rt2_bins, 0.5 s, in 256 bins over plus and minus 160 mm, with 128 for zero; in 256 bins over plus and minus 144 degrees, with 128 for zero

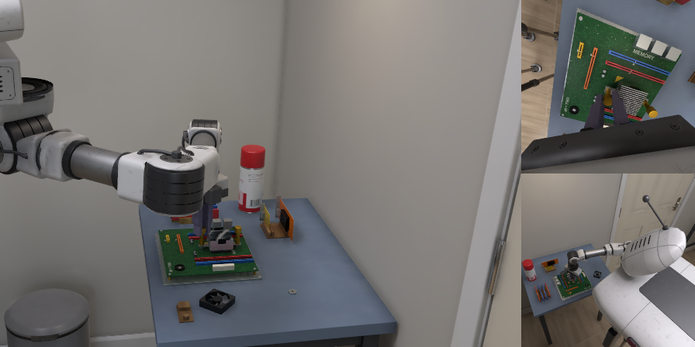R 615 6 73, 0 0 -100, 95 31 0, 15. Base. Camera 99 -1207 725, 44 82 -36, 89 -46 6

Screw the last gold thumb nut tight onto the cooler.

0 128 128 128 128 128 74 229 128 128 128
